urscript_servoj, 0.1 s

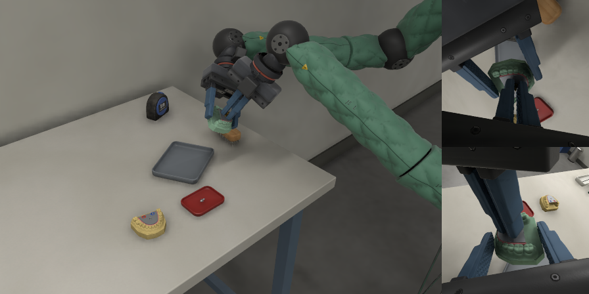R joints 26 23 -29 88 -95 75 -105, 780 -58 125, -2 85 -52, 79 34 52, 60. L joints 16 -5 -29 103 -12 -89 97, 763 -55 145, 55 -1 -83, -78 33 -53, 6. Torso joints 922. Camera 676 803 629, 10 -82 -56, -99 -13 2
servoj([0.4563, 0.3998, -0.5134, 1.5311, -1.6572, 1.3038, -1.8389]) # right
rq_move(116) # right
servoj([0.2744, -0.0814, -0.5014, 1.8013, -0.2075, -1.5458, 1.6998]) # left
rq_move(242) # left
set_torso([0.922])

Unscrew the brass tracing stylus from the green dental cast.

servoj([0.4571, 0.3990, -0.5117, 1.5285, -1.6579, 1.3011, -1.8394]) # right
rq_move(139) # right
servoj([0.2723, -0.0825, -0.5002, 1.8046, -0.2120, -1.5427, 1.7278]) # left
rq_move(255) # left
